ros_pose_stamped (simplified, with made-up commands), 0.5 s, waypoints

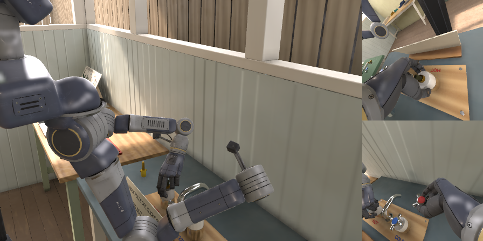R 481 -348 220, 8 71 -70, 99 -11 0, 12, tips 13 28 124, 15 65 125, 6 45 62, -10 43 55, -22 42 51. L 470 -51 82, 0 0 -100, 92 39 0, 48, tips 15 -15 124, 24 -79 125, 6 -78 125, -10 -41 65, -21 -39 59. Base. Camera -198 -841 740, 64 69 -35, 73 -68 0
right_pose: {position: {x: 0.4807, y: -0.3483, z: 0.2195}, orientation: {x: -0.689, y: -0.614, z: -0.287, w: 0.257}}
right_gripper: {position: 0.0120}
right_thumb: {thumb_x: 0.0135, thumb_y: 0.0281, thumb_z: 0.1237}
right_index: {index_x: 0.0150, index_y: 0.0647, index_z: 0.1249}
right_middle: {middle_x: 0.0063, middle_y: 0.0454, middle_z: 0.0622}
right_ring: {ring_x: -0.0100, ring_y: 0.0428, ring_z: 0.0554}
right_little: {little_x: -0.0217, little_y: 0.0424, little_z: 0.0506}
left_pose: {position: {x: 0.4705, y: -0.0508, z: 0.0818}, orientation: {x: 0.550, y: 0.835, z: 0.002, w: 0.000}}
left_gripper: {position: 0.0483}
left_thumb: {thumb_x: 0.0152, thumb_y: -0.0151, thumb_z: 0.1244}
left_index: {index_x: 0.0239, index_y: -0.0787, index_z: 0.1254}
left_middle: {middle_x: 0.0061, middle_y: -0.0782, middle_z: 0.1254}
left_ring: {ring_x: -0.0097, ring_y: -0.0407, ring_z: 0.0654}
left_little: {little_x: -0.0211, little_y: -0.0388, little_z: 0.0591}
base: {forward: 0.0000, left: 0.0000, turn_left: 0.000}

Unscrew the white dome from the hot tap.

right_pose: {position: {x: 0.4806, y: -0.3473, z: 0.2202}, orientation: {x: -0.689, y: -0.614, z: -0.287, w: 0.257}}
right_gripper: {position: 0.0002}
right_thumb: {thumb_x: 0.0205, thumb_y: 0.0661, thumb_z: 0.1067}
right_index: {index_x: 0.0230, index_y: 0.0267, index_z: 0.1049}
right_middle: {middle_x: 0.0063, middle_y: 0.0455, middle_z: 0.0624}
right_ring: {ring_x: -0.0103, ring_y: 0.0423, ring_z: 0.0549}
right_little: {little_x: -0.0212, little_y: 0.0424, little_z: 0.0509}
left_pose: {position: {x: 0.4712, y: -0.0496, z: 0.0815}, orientation: {x: 0.562, y: 0.827, z: 0.001, w: -0.001}}
left_gripper: {position: 0.0295}
left_thumb: {thumb_x: 0.0189, thumb_y: -0.0561, thumb_z: 0.1110}
left_index: {index_x: 0.0217, index_y: -0.0552, index_z: 0.1201}
left_middle: {middle_x: 0.0051, middle_y: -0.0565, middle_z: 0.1187}
left_ring: {ring_x: -0.0097, ring_y: -0.0407, ring_z: 0.0602}
left_little: {little_x: -0.0203, little_y: -0.0405, little_z: 0.0555}
base: {forward: -0.0002, left: 0.0002, turn_left: 0.000}
